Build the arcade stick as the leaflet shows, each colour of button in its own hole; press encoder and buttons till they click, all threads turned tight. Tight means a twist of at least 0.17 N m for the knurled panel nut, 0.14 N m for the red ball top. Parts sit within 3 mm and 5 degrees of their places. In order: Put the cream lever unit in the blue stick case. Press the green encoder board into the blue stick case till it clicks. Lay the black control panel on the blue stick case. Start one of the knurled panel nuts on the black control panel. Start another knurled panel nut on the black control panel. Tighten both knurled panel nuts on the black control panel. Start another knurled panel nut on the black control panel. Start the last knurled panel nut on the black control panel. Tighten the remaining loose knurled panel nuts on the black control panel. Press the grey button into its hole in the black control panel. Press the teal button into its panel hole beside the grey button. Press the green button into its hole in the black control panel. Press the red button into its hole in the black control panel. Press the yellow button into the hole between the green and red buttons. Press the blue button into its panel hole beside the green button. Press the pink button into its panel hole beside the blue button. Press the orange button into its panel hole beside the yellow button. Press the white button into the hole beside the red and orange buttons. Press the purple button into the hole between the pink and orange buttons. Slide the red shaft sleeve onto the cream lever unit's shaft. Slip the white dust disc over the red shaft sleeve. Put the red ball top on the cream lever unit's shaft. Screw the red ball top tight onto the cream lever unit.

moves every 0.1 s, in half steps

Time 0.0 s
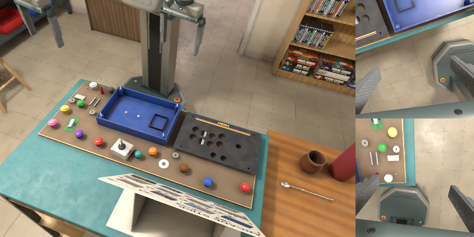C552 R384639446500600500412500547128e341585518 L509634443500600500411500547128e583555484

R499498504 L499498504
B501503501
B505512505
B511523509
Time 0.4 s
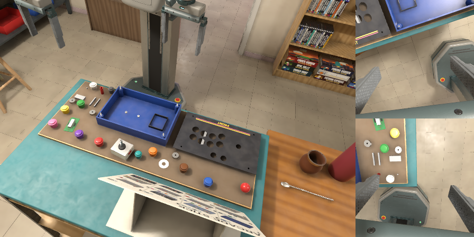C552 R386639443501600500411501546128e343585516 L512634442500600500411500546128e585556483

B516535513
B520545517
L507502496 B523552521
B525557523
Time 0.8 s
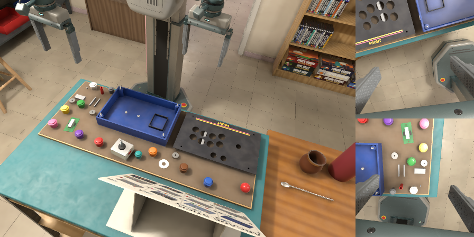C552 R408639421500600500409500541128e358585495 L533635426500600500409500541128e602556473

B525559523
B525559523
B524557523
B522552521
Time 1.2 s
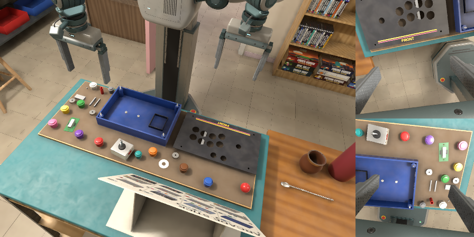C552 R434639400500600500407500536128e382585467 L559634412500600500406500535128e627556462

B519544517
B516534514
B511523510
B505512505
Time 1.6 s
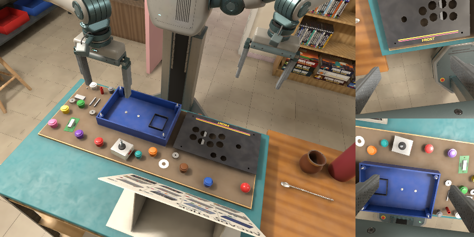C552 R453639385500600500405500531128e397585451 L577635402499600500405499531128e642555456

hold
hold
hold
hold
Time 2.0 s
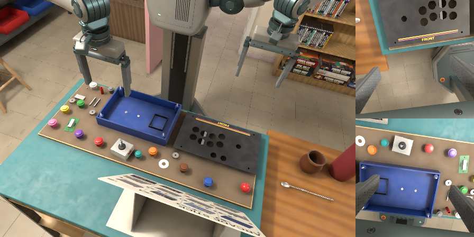C552 R453639386500600500405500531128e398585450 L577634403500600500405500531128e643555456

hold
hold
hold
hold
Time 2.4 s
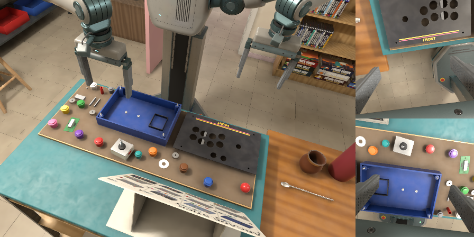C552 R453639385500600500405500531128e399585449 L577634403500600500405500531128e643556456

hold
L501498502500498500500
L506500499500496502500
L513500499500492502500
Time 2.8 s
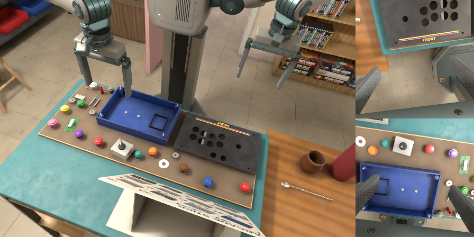C552 R453639385500600500405500531128e399585449 L578634403499600500405499530128e644556456

L517500498500488502500
L523500497497484503500
L528500494497480505500
L535502492499476506500
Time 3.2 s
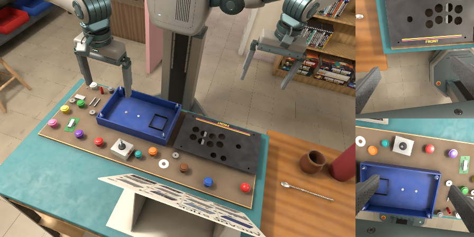C552 R453639385500600500405500531128e399585449 L582635401497600499402497521128e647559458

L541506491498472508500e526530521
L545510490500468508500e530536521
L547514491500464510500e533544524
L549518491500462510500
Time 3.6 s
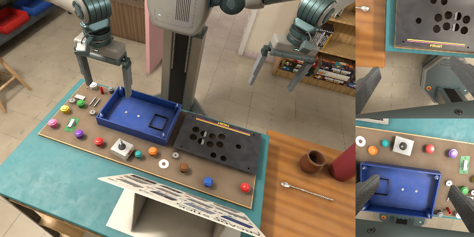C552 R453639385500600500405500531128e399585450 L588636400493600498400493506128e652565462

L549524491502460511500
L547530491503458513500
L544538490505456514500
L538544488507456514500
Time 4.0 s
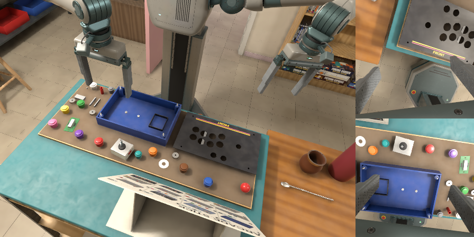C552 R453639385500600500405500531128e399585450 L596642397485599497403484480128e659577466

L532550487509456514500e525586506
L524556487509456514500e521596499
L513562487510456517500e516602494
L502568484513458515500e509608481
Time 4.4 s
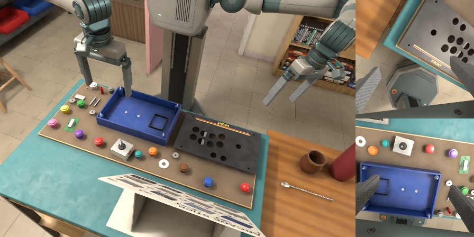C552 R453639385500600500405500531128e399585450 L600651394476597498413478457128e663592467

L488570481515460516500e501608471
L474574479517464514500e493618461
L461574474519466515500e483620451
L447570471520468513500e473616442
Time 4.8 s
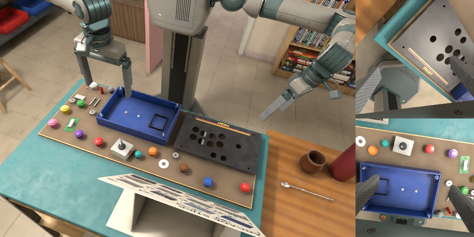C552 R453639385500600500405500531128e399585450 L597663390468595502426476438128e662608462

L436566468518472510500e462608433
L422560467519474507500e454594425
L412554465519476505500e444584417
L402548462518478500500e435572411
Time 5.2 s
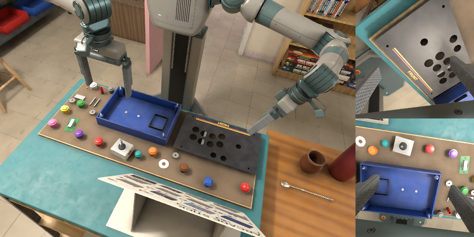C552 R453639385500600500405500531128e399585450 L585673385463593508437481425128e656623452

L396540463517482498500e429560409
L394532462515482495500e423548408
L391522464513484491500e419532407
L391514464511484488500e415522408
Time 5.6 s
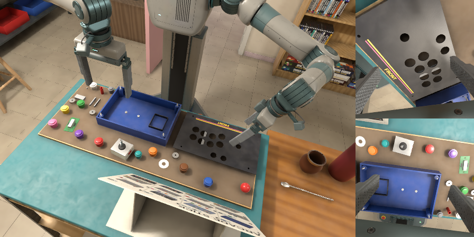C552 R453639385500600500405500531128e399585450 L568679378465593513444490418128e645631438

L393506464510484486500e413510409
L397500465506484483500e408500410
L403494467504486482500e411490417
L407486470501486480500e410482421
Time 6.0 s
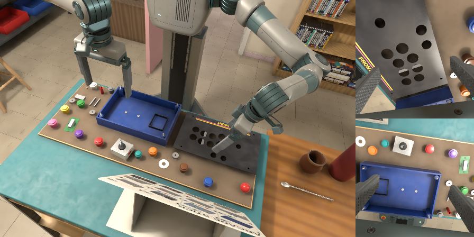C552 R453639385500600500405500531128e399585450 L552679373473595514450499413128e631632424

L414482471499486479500e414472428
L420478473497486479500e417468435
L426474472494486480500e420458440
L434472474492486480500e424458447
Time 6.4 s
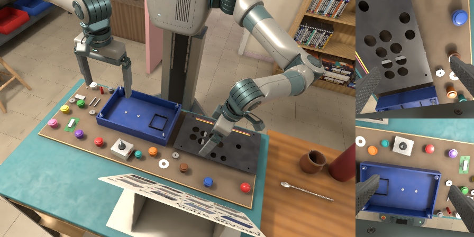C552 R453639385500600500405500531128e399585450 L539676368483598512457503410128e618627413

L442470476490488481500e431460455
L450470478490488481500e434460460
L455470481490490483500e438458465
L461472482491490486500e443464470
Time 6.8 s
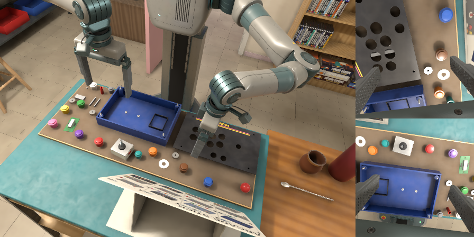C552 R453639385500600500405500531128e399585450 L532672364491599507463503407128e608620407

L466472486491492487500e452468476
L472476487493492488500e456468479
L478480491492494490500
L483482492494494492500
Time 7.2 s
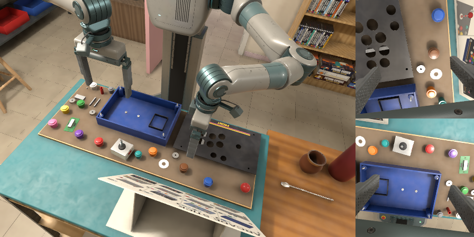C552 R453639385500600500405500531128e399585450 L527669362499600502468501405128e601615404

hold
L494492499
hold
L498496501
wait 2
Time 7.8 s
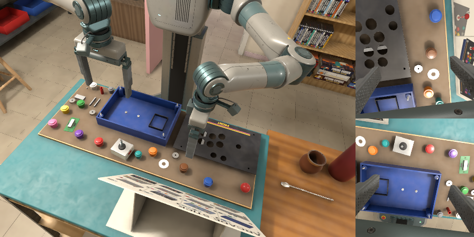C552 R453639385500600500405500531128e399585450 L526668361500600500469500405128e599614403

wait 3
L499496506
hold
L499496506
hold
hold
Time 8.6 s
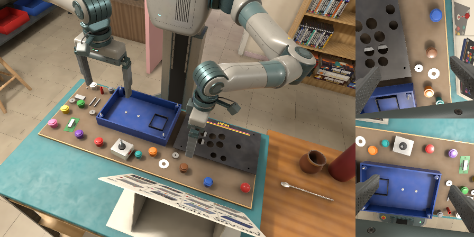C552 R453639385500600500405500531128e399585450 L526667361500600500469500405128e599614403

R488510505 L485500505
R475524509500498500500 L466504506499502498500
R452548513500494500500 L434514509499504498500
R430568516500492500500 L405520512499506498500
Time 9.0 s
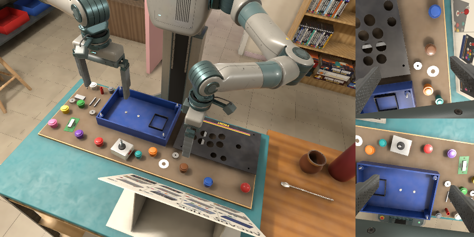C552 R451642386500600500405500530128e396587451 L522668362500600500468500405128e596614402

R415586521500492500500 L382526513500508500500
R406596525500490500500 L369528514500508500500
R403598526500490500500 L365530515500510500500
R403600526500490500500 L365532515498510500500
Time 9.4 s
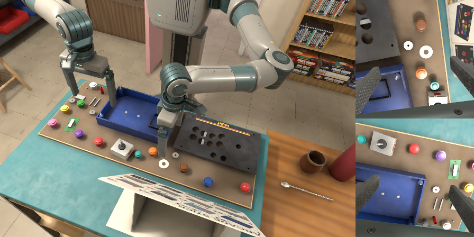C552 R437657389500600500403500525128e385596456 L503673364501600500464501407128e579616398

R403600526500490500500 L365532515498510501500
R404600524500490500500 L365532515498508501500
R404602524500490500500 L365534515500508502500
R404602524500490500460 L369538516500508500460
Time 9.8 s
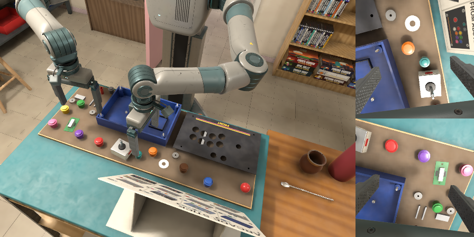C552 R423671392500600500402500521128e375605464 L484678365501600500460500408128e560618397

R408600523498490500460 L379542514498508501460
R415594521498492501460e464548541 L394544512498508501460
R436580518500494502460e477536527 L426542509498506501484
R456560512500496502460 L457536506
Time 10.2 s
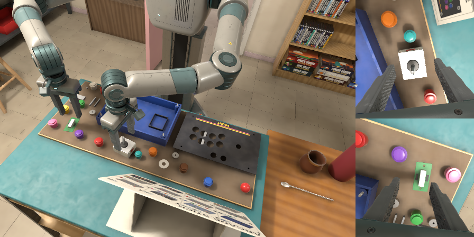C552 R407689396500600500401500515048e368613471 L463685368501600500456501410072e542621399

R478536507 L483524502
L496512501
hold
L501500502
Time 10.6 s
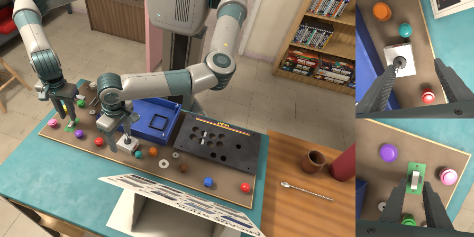C552 R404693396500600500401500514030e367615473 L461689368501600500455500411072e540623400

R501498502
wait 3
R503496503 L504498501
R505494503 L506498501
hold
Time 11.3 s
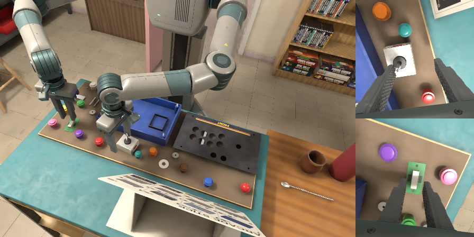C552 R404693397500600500401500514030e367615473 L461689368501600500455500411072e540623400

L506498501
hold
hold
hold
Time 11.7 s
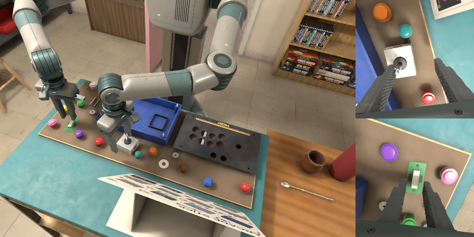C552 R404693397500600500401500514030e367615473 L461689368500600500455500411072e540623400

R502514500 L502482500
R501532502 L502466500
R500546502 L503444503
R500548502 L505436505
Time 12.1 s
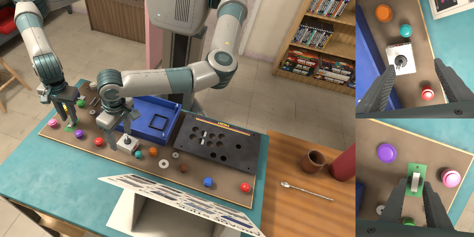C552 R404698397500600500401500514030e367617473 L461684368500600500455500411072e540621400

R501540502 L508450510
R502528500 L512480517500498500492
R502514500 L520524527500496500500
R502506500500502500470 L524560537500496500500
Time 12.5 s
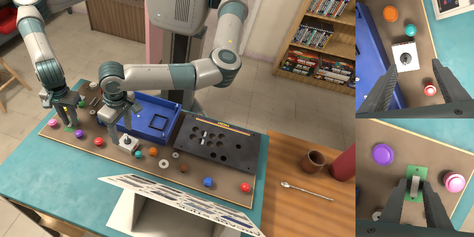C552 R404703397500600500401500514030e368620472 L463682370500600499456499410064e543619399

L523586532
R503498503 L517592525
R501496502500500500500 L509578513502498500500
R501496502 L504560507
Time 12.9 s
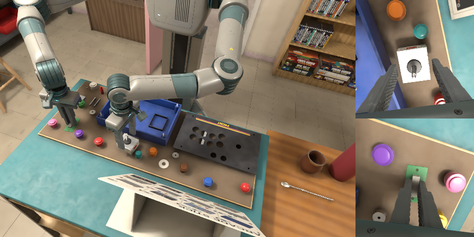C552 R404703397500600500401500515012e368620472 L465695374500600500457500410064e546627399

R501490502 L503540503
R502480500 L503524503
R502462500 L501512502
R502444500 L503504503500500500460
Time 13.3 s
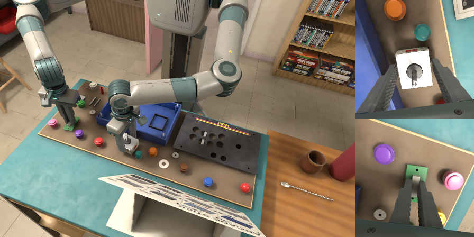C552 R404701397500600500401500515012e368619473 L465700374500600500458500409064e546630400

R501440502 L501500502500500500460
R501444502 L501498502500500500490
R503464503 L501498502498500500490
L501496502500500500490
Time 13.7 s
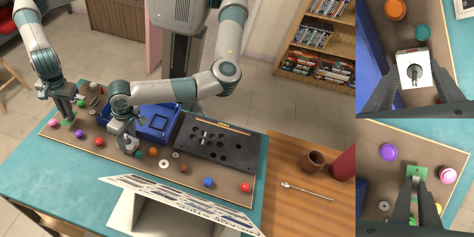C552 R404692397500600500401500515012e367615473 L465700374501600500458500409056e546630400

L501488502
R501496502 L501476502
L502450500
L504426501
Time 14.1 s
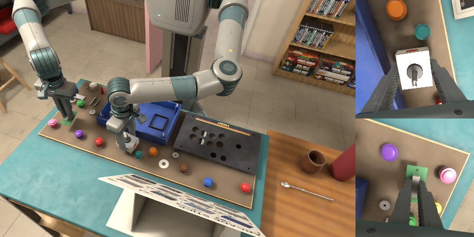C552 R404692397500600500401500515012e367614473 L465696374501600500458500409056e546628400

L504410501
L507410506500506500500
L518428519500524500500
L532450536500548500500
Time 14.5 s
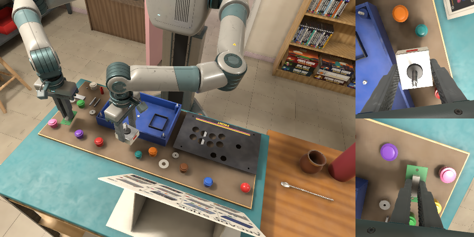C552 R404692397500600500401500515012e367614473 L466683375500600500452500412056e548621398

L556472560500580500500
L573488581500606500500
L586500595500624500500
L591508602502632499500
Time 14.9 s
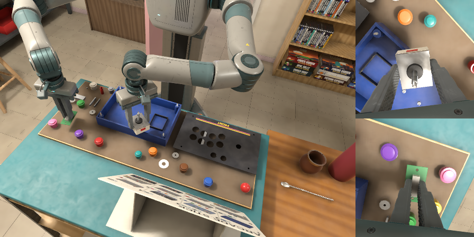C552 R404692397500600500401500515012e367614473 L477681387500600498412499452056e560620397

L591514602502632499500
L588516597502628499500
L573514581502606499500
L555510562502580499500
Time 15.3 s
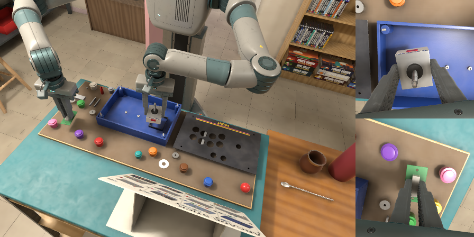C552 R404692397500600500401500515012e367614473 L490684401499600499401499516056e574621398

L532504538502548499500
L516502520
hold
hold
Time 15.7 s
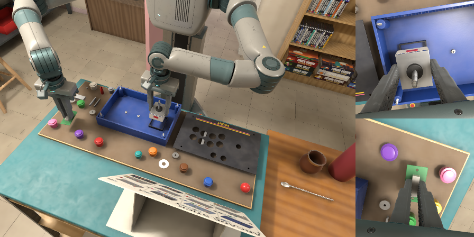C552 R404692397500600500401500515012e367614473 L493684404500600500405500530056e578622398

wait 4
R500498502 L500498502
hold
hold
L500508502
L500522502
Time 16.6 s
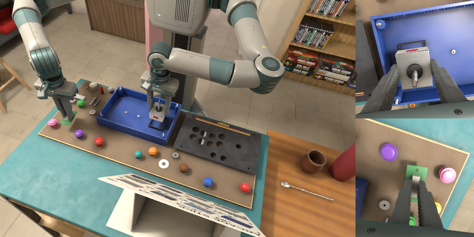C552 R404692397500600500401500515012e367614473 L493685404500600500405500530056e578622398

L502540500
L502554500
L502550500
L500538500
